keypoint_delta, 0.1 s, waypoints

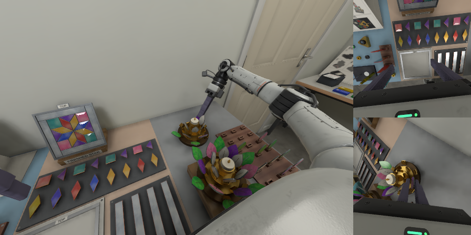R 130 408 487, -41 85 -32, 47 50 73, 17. L -366 260 47, 0 100 0, 90 0 45, 128. Base. Camera 479, 0 66 75, 100 0 0

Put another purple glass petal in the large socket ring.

R501499500501503504497498497 L500500500 B500500500
